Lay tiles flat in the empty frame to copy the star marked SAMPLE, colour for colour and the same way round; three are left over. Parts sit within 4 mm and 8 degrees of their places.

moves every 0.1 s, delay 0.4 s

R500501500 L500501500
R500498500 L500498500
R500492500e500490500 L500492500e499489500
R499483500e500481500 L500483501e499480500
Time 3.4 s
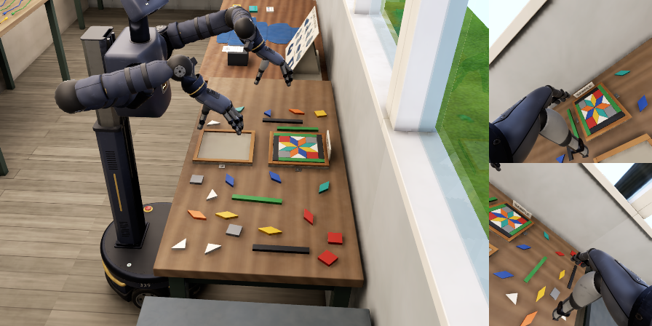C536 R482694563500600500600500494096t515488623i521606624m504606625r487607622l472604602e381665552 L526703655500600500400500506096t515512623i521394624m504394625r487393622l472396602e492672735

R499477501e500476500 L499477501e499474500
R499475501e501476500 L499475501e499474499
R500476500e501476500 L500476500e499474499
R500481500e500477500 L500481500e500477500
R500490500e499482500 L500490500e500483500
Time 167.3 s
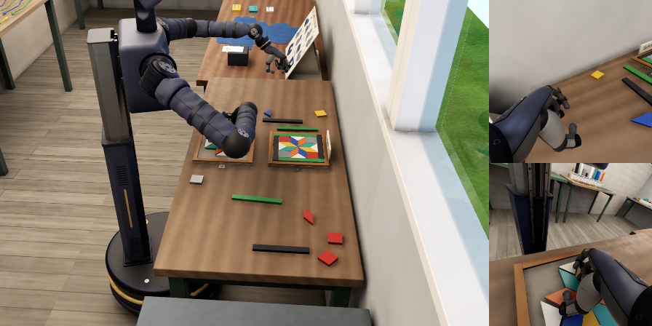C536 R470771652473594479433497575031t515515608i516579608m506544573r490540565l479539559e494715569 L539748768502594466400504505019t517477606i517430608m506456574r490460566l478461559e435705795

R490489465500485500500
R487492454500481501500
R484497447500479501500
R483502443500477500500e482483473
R483507442499476500500
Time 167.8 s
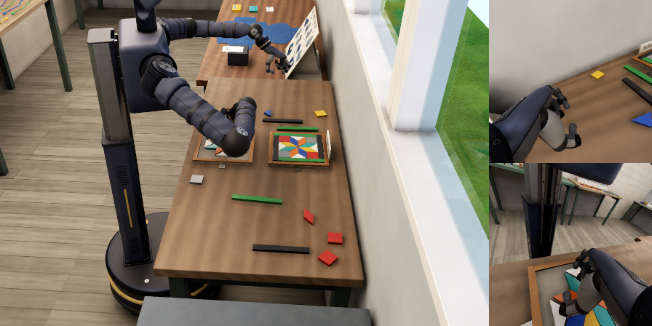C536 R468764643476594476424497565031t516515608i516579608m506544574r490540566l479539560e493711564 L539748768502594466400504505019t517477606i517430608m506456574r490460566l478461559e435705795

R484511446499477501500
R485514453499480501500
R489513463499485500500
R492511475499489500500
R495507485500493500500
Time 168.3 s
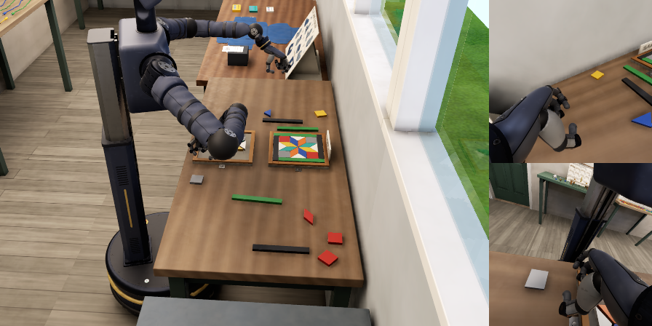C536 R460765614487594469405497530031t516515608i516579608m506544574r490540566l479539560e482704550 L539748768502594466400504505019t517477606i517430608m506456574r490460566l478461559e435705795

R498504493
R499503497
hold
hold
hold
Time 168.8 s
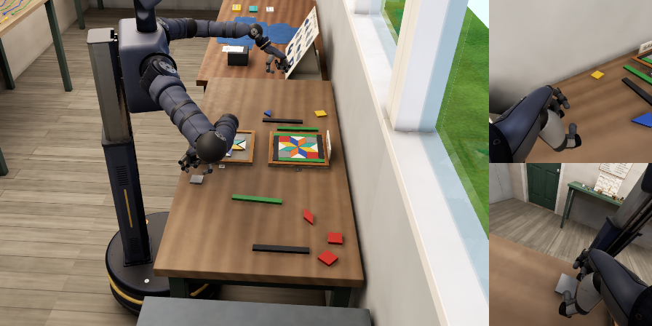C536 R456769602493594467401497513031t516515608i516579608m506544574r490540566l479539560e476702545 L539748768502594466400504505019t517477606i517430608m506456574r490460566l478461559e435705795

R500501500500499500500
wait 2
R501507500
R502513499
R502515499
R501514500
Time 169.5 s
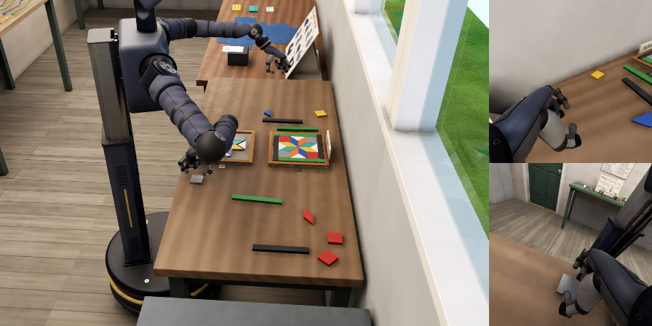C536 R456769601493594467401497512031t516515608i516579608m506544574r490540566l479539560e476702545 L539748768502594466400504505019t517477606i517430608m506456574r490460566l478461559e435705795

R500511500
R500507500
R500504500
hold
hold
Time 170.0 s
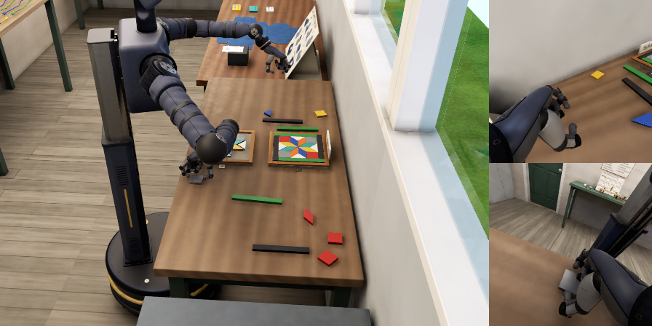C536 R457775601493594467401496512031t516515608i516579608m506544574r490540566l479539560e477705546 L539748768502594466400504505019t517477606i517430608m506456574r490460566l478461559e435705795

hold
Rt501504499i501495499
hold
hold
Rt500505499i500495500
Ri499500500
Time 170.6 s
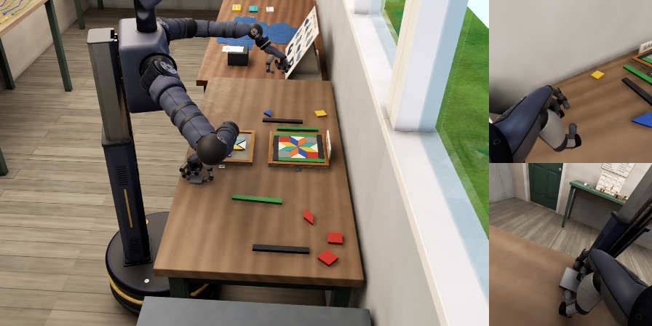C536 R457776601493594467401497512030t516516607i516578608m506544574r490540566l479539560e477705546 L539748768502594466400504505019t517477606i517430608m506456574r490460566l478461559e435705795

Rt500499500i500499500
Rt500501499i501497499m500500499r500500499l500500499
Rt500502499i501495498m500500497r500500497l500500498
R500498500i501496499l501500497
R500490500t500504499i500496499m500500497r500500497
R501483504i500495499m500500497r500500497l501501497
R502481511m500500497
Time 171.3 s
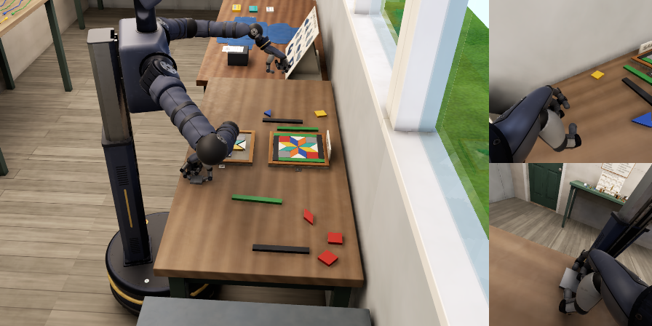C536 R457776601493594467401497512024t517519606i517574607m506544573r490540565l478539559e477705546 L539748768502594466400504505019t517477606i517430608m506456574r490460566l478461559e435705795

R504483524499499500500t500502499i500497499m500500497r500500497l500500498
R508488538499498500500t500502500m500500497r500501498l500501498e532511531
R511495549500498501500e539515544
R512501556500498501500m500500499
R511504556500498500500
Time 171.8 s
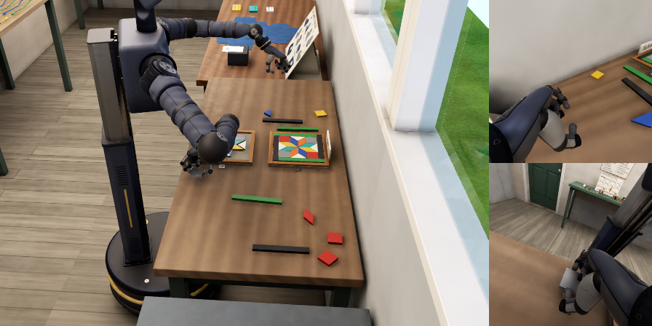C536 R458768606493594467401497511024t517520606i516574608m506544568r490540561l479540555e480705548 L539748768502594466400504505019t517477606i517430608m506456574r490460566l478461559e435705795

R510507550
R508508538501499500500t500503499i501496499r500501499
R505507526501499500500t500504499m500501499l500500499
R503505515t500505499i501495499m500501498r500501498
R501503508t500503499i500497499
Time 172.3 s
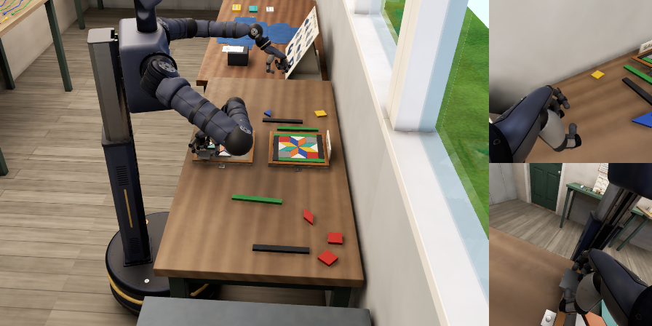C536 R464767633494594465400496508024t517520607i516573607m506544566r490541559l479541553e498715575 L539748768502594466400504505019t517477606i517430608m506456574r490460566l478461559e435705795

R500502503t500502499m500499500
Rr500500501l500500501
Rm500500502
hold
hold
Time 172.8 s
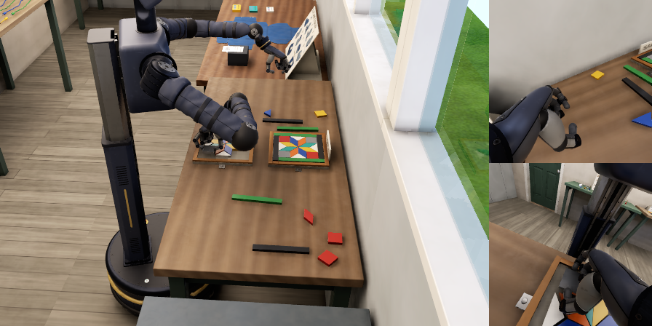C536 R465769642494594466400496507024t517520607i516573608m506545565r490542557l478541552e500717583 L539748768502594466400504505019t517477606i517430608m506456574r490460566l478461559e435705795

hold
R501501499500499499500
R502502498
R502504498
R501505499
R500506500
R500506500500500499500
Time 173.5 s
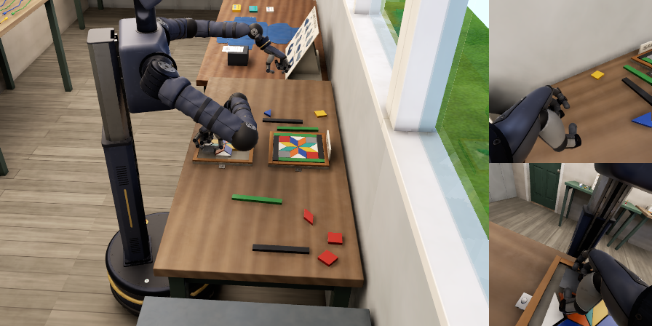C536 R466769641495594466400497506024t517520607i516573608m506545567r490542559l478541553e500717583 L539748768502594466400504505019t517477606i517430608m506456574r490460566l478461559e435705795

R500505500
R500503500
R501503501
R502503501t500503499
R502502501i501495499m500500499
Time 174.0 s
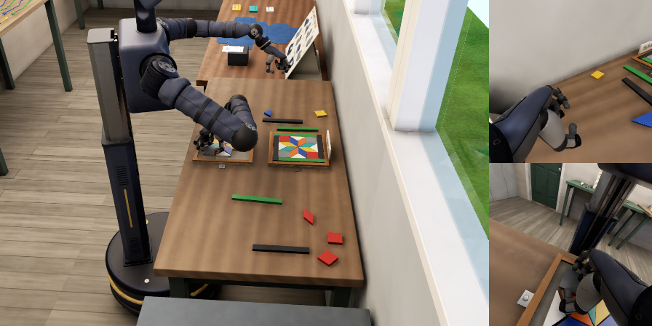C536 R466772641496594466400498506024t517520607i516573608m506545567r490542559l478541553e500718583 L539748768502594466400504505019t517477606i517430608m506456574r490460566l478461559e435705795

R502502502t499504500m500500498r499500499l500500499
R502502501i501494498m500500497r499501498l500501498
Rt498505499i501493497
Rr500501498
hold
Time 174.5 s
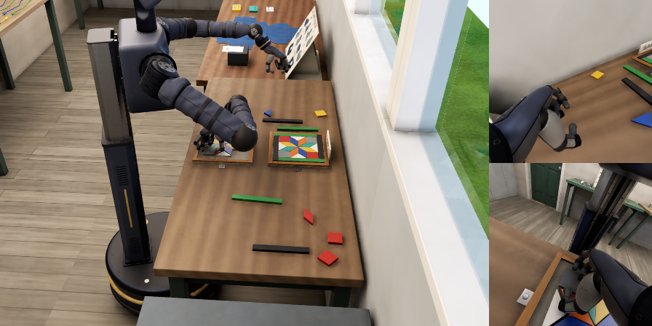C536 R467772641496594466400498506024t518520606i517574608m506545566r490542559l478541553e500718583 L539748768502594466400504505019t517477606i517430608m506456574r490460566l478461559e435705795

Ri501493498m500500499
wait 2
R501502500500499501500
R501502501500498501500
hold
R501502500500499500500
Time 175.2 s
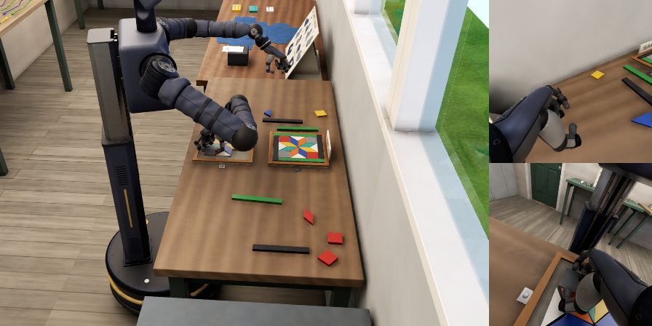C536 R467772642496594466400498506024t518520606i517574608m506545563r490543556l478542551e500718583 L539748768502594466400504505019t517477606i517430608m506456574r490460566l478461559e435705795

R501502500
hold
hold
R500501500500500500500
hold
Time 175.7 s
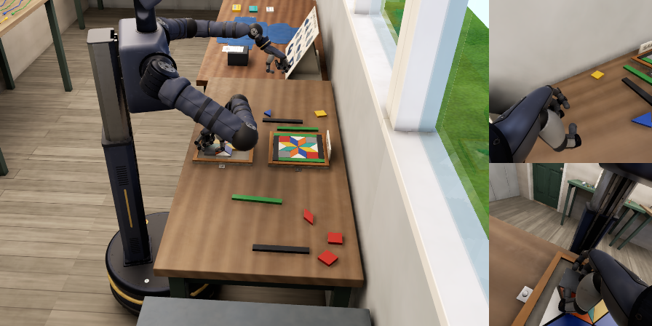C536 R467772642497594466400498504024t518520606i517574608m506545563r490543556l478542551e500718584 L539748768502594466400504505019t517477606i517430608m506456574r490460566l478461559e435705795

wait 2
Rt499503500i501495499
Rt500501500i500499500
Rt500499500i500501500
Rt500497500i500503500
Rt499496500i500504499
Rt499496501i499504500
Rt499496501
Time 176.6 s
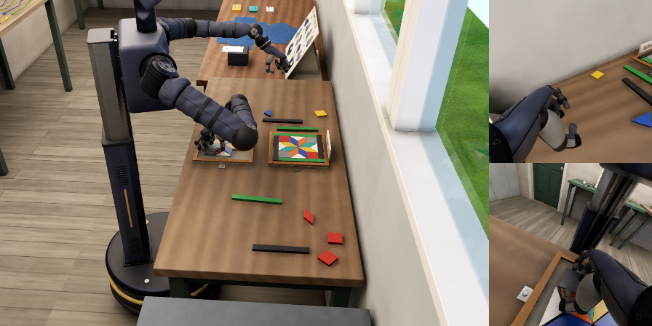C536 R467772642497594466400498504024t517520607i517574608m506545563r490543556l478542551e500718584 L539748768502594466400504505019t517477606i517430608m506456574r490460566l478461559e435705795

hold
R501500500t499497500
R501494500t499497500
R502489498500501501500m500500501r500500501
R507488495500505501500t500501500m500499505r500500503l500500503
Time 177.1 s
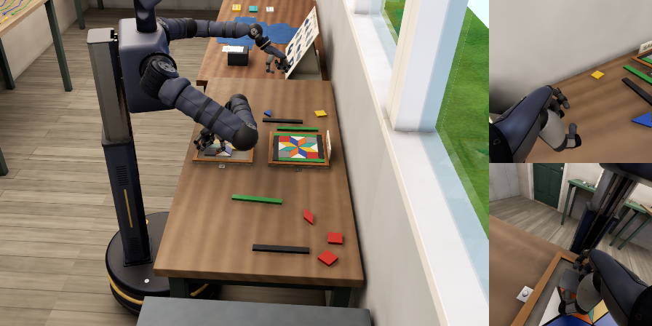C536 R467772642497594466400498504030t517516607i516578608m506545563r490543556l478542551e501718584 L539748768502594466400504505019t517477606i517430608m506456574r490460566l478461559e435705795

R515491490500511500500t500501500m500500506r500499504l501498505
R525493483500518500500m500500506l501497504
R533495476500525500500m500500506r500498506l501498504
R539497470500530500500m500499505l500499504
R540498468500532500500r500499504
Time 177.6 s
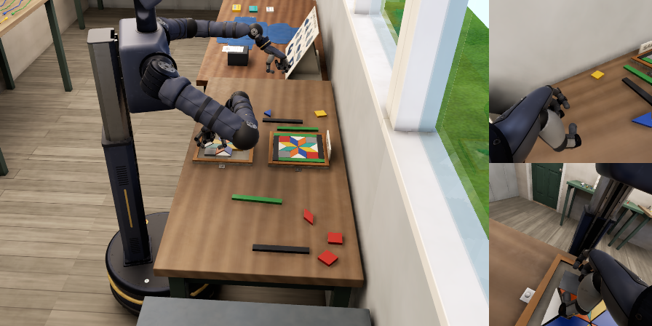C536 R469767641495594466400498509032t516514607i516579608m506544566r490543558l478542553e500715579 L539748768502594466400504505019t517477606i517430608m506456574r490460566l478461559e435705795

R540498467500532500500m500500502r500500502
R539498466500532500500
R538498465500532500500
R537499465500533500500l501500500e476481473
R536500464500533500500e477482477
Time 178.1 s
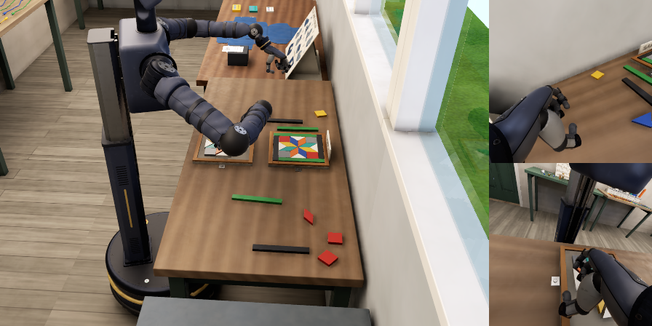C536 R487764627479594473417497556031t516515607i516579608m506543573r490541565l478539559e489706557 L539748768502594466400504505019t517477606i517430608m506456574r490460566l478461559e435705795

R535500463500532500500e479485481
R533500462500532500500
R533500462500532499500
R532501461500532499500
R530501461500533500500
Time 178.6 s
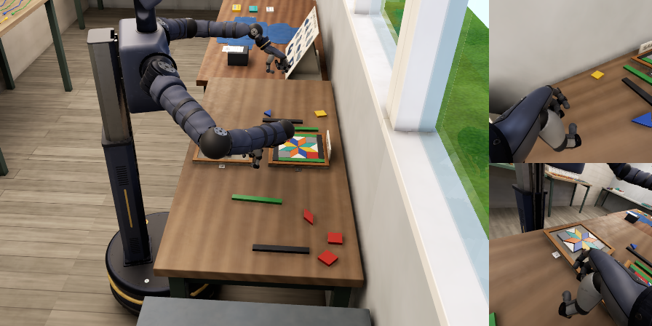C536 R507763609467594490464497593031t516515607i516579608m506544574r490541565l479539559e476698543 L539748768502594466400504505019t517477606i517430608m506456574r490460566l478461559e435705795

R529501460500533500500
R528502460499532500500
R528502459499532500500
R526503458500533499500
R525503458500533499500
